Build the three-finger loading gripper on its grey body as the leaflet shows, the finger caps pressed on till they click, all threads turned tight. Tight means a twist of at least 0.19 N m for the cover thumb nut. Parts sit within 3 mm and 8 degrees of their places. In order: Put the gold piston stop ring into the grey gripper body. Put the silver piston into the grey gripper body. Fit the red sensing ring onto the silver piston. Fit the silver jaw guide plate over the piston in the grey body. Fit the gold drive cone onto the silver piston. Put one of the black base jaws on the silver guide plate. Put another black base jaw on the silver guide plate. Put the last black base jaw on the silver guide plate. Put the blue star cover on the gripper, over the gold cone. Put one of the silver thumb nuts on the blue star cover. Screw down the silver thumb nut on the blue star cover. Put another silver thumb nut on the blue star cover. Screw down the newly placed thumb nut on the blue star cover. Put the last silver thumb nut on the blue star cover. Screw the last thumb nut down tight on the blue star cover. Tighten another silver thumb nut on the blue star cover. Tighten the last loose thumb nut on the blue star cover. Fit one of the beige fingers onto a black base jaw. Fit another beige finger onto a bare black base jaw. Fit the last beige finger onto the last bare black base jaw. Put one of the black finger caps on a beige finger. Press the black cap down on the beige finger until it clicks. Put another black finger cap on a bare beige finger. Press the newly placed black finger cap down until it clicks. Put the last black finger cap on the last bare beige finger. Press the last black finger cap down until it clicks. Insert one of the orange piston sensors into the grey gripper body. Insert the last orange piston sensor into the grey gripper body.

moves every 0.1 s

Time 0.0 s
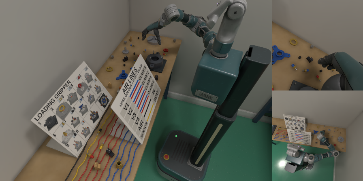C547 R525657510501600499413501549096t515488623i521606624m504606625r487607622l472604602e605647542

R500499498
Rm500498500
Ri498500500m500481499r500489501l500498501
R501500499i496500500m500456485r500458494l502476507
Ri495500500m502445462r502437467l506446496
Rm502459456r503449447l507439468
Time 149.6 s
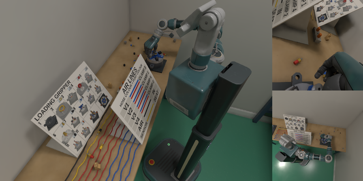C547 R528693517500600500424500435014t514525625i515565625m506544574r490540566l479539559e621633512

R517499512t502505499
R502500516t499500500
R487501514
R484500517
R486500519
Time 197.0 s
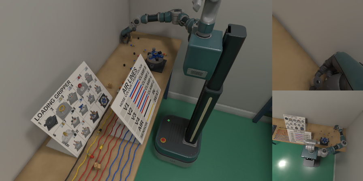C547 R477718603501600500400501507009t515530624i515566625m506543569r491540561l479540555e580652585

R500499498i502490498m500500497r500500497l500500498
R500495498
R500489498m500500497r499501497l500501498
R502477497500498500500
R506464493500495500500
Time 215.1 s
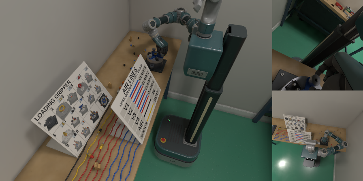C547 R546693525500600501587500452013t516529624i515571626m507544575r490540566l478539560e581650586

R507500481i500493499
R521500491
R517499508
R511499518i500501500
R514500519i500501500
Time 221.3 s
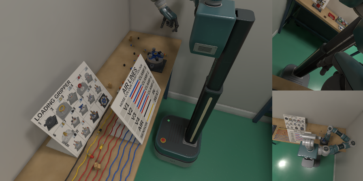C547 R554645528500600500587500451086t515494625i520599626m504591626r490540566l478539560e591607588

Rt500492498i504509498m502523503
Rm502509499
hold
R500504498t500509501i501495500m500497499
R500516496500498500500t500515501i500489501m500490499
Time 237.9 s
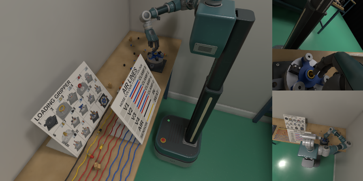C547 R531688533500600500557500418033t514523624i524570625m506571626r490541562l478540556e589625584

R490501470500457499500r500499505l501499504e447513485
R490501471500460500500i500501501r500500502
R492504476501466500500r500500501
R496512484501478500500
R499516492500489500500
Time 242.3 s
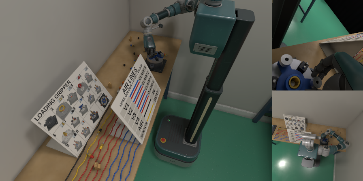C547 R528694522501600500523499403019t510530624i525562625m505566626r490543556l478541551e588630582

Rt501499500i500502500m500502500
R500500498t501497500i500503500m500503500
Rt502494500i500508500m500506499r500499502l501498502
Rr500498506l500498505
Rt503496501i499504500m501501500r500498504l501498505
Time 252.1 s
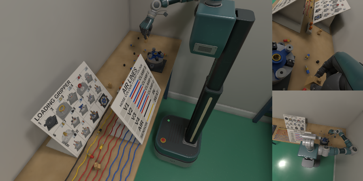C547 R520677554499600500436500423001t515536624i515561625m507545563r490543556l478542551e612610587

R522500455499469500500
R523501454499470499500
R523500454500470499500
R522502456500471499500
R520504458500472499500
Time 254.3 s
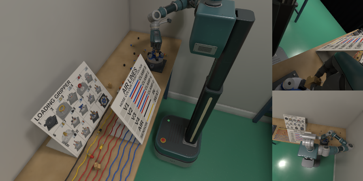C547 R538683520501600499513499401001t515536624i515561625m507545563r490543556l478542551e599622585

R501505499
R500504499
R501504499
R501505498
R500505499
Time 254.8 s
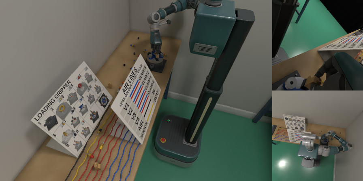C547 R538686520502600499514498401001t515536624i515561625m507545563r490543556l478542551e598623585

R500504499
R501504499
R501503498
hold
hold
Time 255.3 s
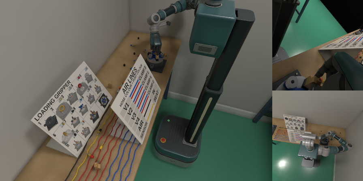C547 R538687520502600499514498401001t515536624i515561625m507545563r490543556l478542551e598624585

R501500499
hold
Rt501505498i501494498
Rt500501500i500499500
Rt500499500i500501500
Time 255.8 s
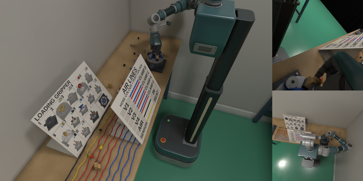C547 R538688520502600499514498401003t515535624i515562625m507545563r490543556l478542551e598624585

Rt500499500i500502500
Rt500498500i500502500
Rt500498500i500503500
Rt500491500i499507500m500499504r500499504l500500502
Ri499505500l500499503
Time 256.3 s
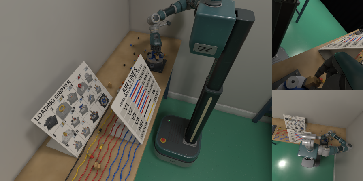C547 R538688520502600499514498401011t515529624i515567625m507544565r490542558l478541552e598624585

Ri500503500m500499508r500498507l501497504
Rm500500505l501498505
Rm500501504r500501503l500500503
Rm500500502r500500502l500500503
Rt501499500m500500502r500500502
R500499498m500500502r500499502
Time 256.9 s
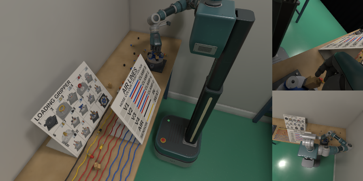C547 R538688520502600499514498401016t515525624i515569626m507544572r490541565l478539558e598624585

R500498498m500500502l501500501
R501497499
R501495499l500500501
R501491499
R500485499
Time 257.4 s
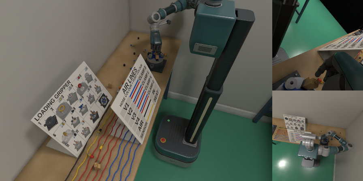C547 R538684520503600499514498401017t515524624i515569626m507544574r490541566l478539559e598623585

R500479498e501489503
R493475498500503500500t500498500i500502500
R481473498500507500500
R466476497500513500500
R453481496500518500500
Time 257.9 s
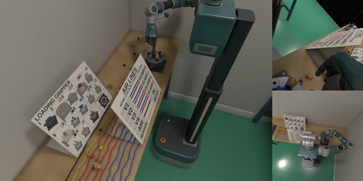C547 R527672519502600498499498400019t515523624i515571626m507544574r490541566l478539560e594620586

R445484496500520501500
R444486496501521501500
R445487496501521501500e468500494
R447488496501521501500
R455489497501518501500
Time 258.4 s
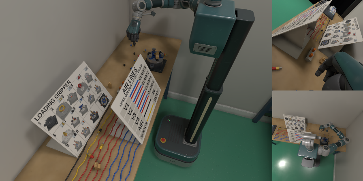C547 R500665518502600499465500406020t515522624i515571626m507544574r490541566l478539560e576622582

R466492498500513501500
R479495498500508501500
R492498498501504501500
hold
hold
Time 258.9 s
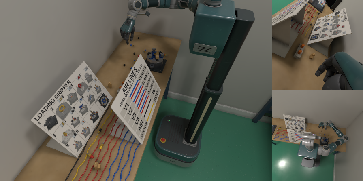C547 R490663518501600499453500412020t515522624i515571626m507544574r490541566l478539560e569622580

hold
hold
hold
B501503506
B503508515
B506515527
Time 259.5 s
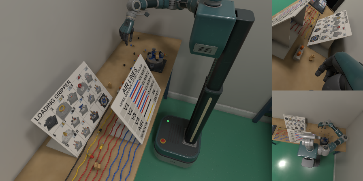C547 R487663513501600499455500411020t515522624i515571626m507544574r490541566l478539560e566622578

B508521538
B510526548
B511530556
B513535563
B513538569
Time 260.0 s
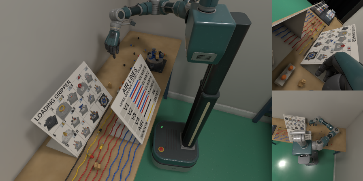C547 R468663476501600499474500403020t515522624i515571626m507544574r490541566l478539560e535622558

B514541574
B514543577
B515544579
B515543579
B514542578
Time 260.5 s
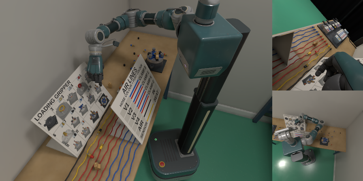C547 R455663416501600500504500400020t515522624i515571626m507544574r490541566l478539560e496622515

B513541575
R502499500 B513539570
B513535564
B511531557
B509526548
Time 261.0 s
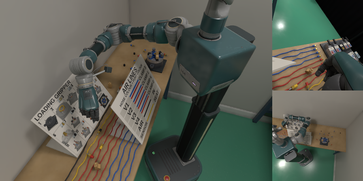C547 R458663366501600500528500404020t515522624i515571626m507544574r490541566l478539560e473622470

B508521539
B506515529
B504509518
hold
hold
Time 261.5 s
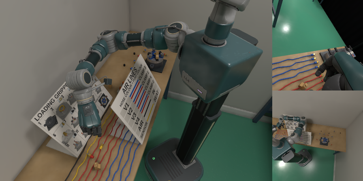C547 R461663351501600500535500406020t515522624i515571626m507544574r490541566l478539560e467622452

hold
hold
hold
R504512479
R504525463
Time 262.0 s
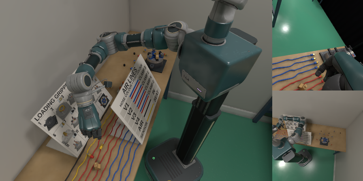C547 R461665349501600500535500406020t515522624i515571626m507544574r490541566l478539560e467623449

R496540461500505501500
R486549468500511501500
R482554474500513501500
R482555477500512501500e506522475
R487547482499509501500e506518480
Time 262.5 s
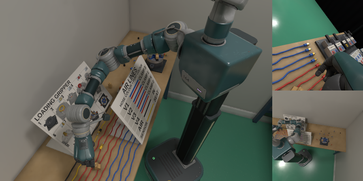C547 R455691331501600501519501402020t515522624i515571626m507544574r490541566l478539560e467635433

R493535489499505501500
R497518495
R500506499500501501500
hold
hold
hold
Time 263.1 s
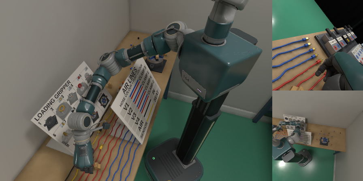C547 R452701328500600500514500401020t515522624i515571626m507544574r490541566l478539560e469639429

hold
hold
R501499501
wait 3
R506508509500504500500
R510517517500508501500
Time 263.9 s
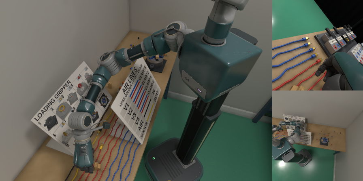C547 R453702329500600500512500401020t515522624i515571626m507544574r490541566l478539560e469640431

R508527514499506501500
R503530504499502500500t500503500i500497500
R501524499t500505500i500495500
R501513498t500505500i500495500
R501505499t500504500i500494500
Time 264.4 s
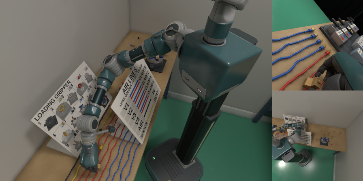C547 R454714333500600500507500400014t515526624i515567626m507544574r490541566l478539560e473645433

R502502501t500504500i500495500
Rt500504500i500494500
Rt499504500i500494500
Rt499500500i500497499
Rt500505499i501494498l501500499
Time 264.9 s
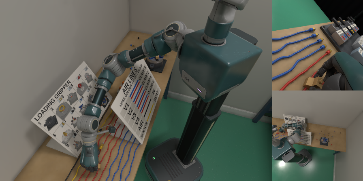C547 R455715333500600500507500400008t515530625i515562626m507544574r490541566l478539560e473645433

R501499499t501510497i501491496m500500497r500500497l501500497
R501493499t502513496i502490496
R501484500m500500497r500500497l501500497
R502471501500499500500i502489497m500500497r500500497l501500497
R502459502500498500500t501511497m500500497
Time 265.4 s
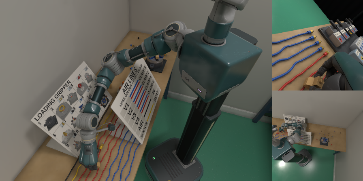C547 R455708333500600500507500400006t515531624i516561625m507544570r490540562l479539556e472643435

R503449507500495500500m500500497r500500497l500500498e489476512
R504444512500491500500i502488496m500500497r500500497l500500498e489472515
R504448519500487500500
R506458524501483500500i501488496m500500497r500501498l500501498
R507475530501478500500
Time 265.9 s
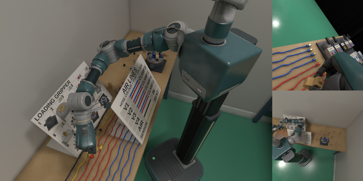C547 R456682342499600500526500403006t515531624i516561625m507544566r491540558l479539553e467630444

R507490532500476499500m500500497r499501498
R505499528500479499500
R504500520500485499500m500501498r499501499l500501499
R503500510500492499500
R503500503
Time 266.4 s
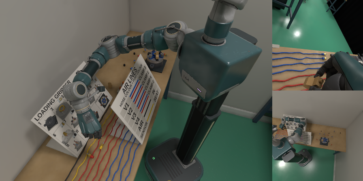C547 R458679354500600498555499416007t515531624i515561625m507545562r490542556l478541551e469629450

Rr500502499l500501500
R502500500501500500500
R501500500
hold
B500499499
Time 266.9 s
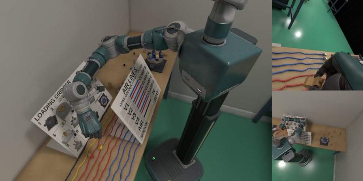C547 R458679354500600499555499417007t515531624i515561625m507545562r490543556l478542551e468629450

B498497494
B494493485
B488488473
B484483462
B480479452
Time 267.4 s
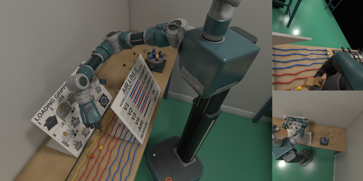C547 R457680365500600500550499414007t515531624i515561625m507545562r490543556l478542551e475628464

B476476444
B472473437
B470470431
B468468426
B466467423
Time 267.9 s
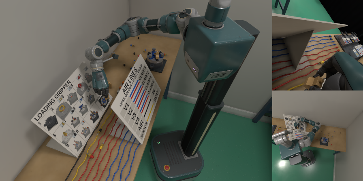C547 R461679419500600499526499404007t515531624i515561625m507545562r490543556l478542551e502629507

B465467421
B466467421
B467468422
B468469426
B470470430
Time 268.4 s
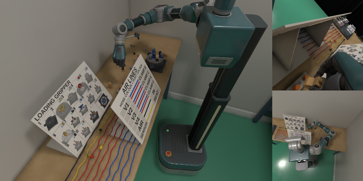C547 R483679476500600499497499400007t515531624i515561625m507545562r490543556l478542551e546629547

B473472437
B476476444
B479480453
B484484462
B489488472
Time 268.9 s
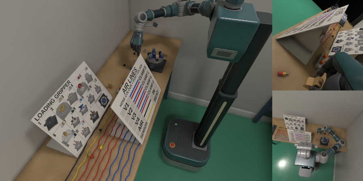C547 R507679509500600499477499403007t515531624i515561625m507545562r490543556l478542551e583629567

B494492483
hold
hold
hold
hold
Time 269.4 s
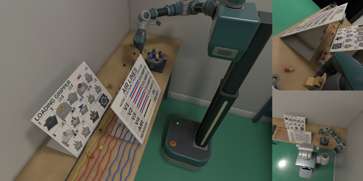C547 R510680514500600499474499403007t515531624i515561625m507545562r490543556l478542551e588629569

hold
hold
hold
hold
R501500499500499500500
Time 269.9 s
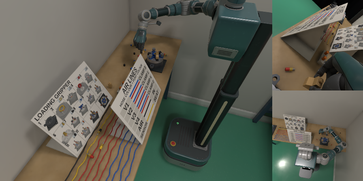C547 R510679514500600499475499403007t515531624i515561625m507545562r490543556l478542551e589629569

R507500504500495500500
R514500510500489500500
R522499515500483500500
R528499517500477500500
R532499519500473500500
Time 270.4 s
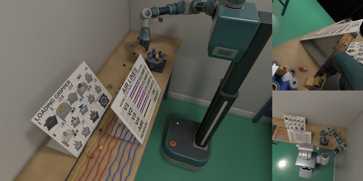C547 R521680521499600499504499400007t515531624i515561625m507545562r490543556l478542551e593628571

R534500521500471500500
R535500521500471499500
R535500521500471499500
R533501520500472499500e509492505
R530504517501475499500
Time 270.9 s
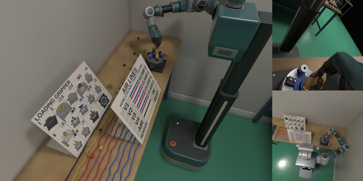C547 R539680533500600498554498416007t515531624i515561625m507545562r490543556l478542551e599625574

R522509512501482499500
R513514506500490499500
R506510502500496500500
R502504500501498500500
hold
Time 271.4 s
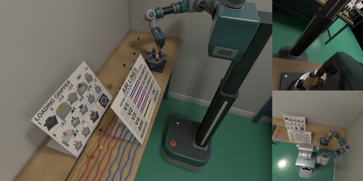C547 R544685536501600498565498424007t515531624i515561625m507545562r490543556l478542551e601625574

hold
hold
hold
R500499498
R500499497
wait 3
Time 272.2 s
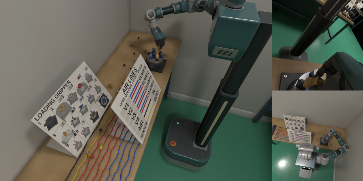C547 R543685536501600499565498424007t515531624i515561625m507545562r490543556l478542551e600625574

R502500499499501500500
R504501499499503500500
R505502500499503501500
R504504500
R502505499
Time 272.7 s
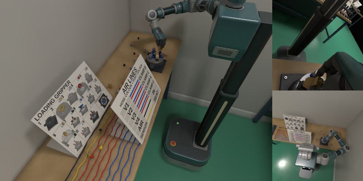C547 R545686536500600497563497422007t515531624i515561625m507545562r490543556l478542551e603625575

R500505498
R500505498
R501505499
R501505499
R501505499
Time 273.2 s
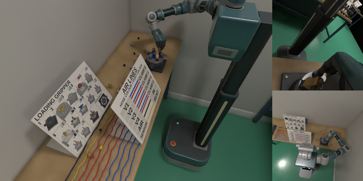C547 R545689536500600497563497422007t515531624i515561625m507545562r490543556l478542551e603627574

R501505498
hold
R501499499
R500499499
hold
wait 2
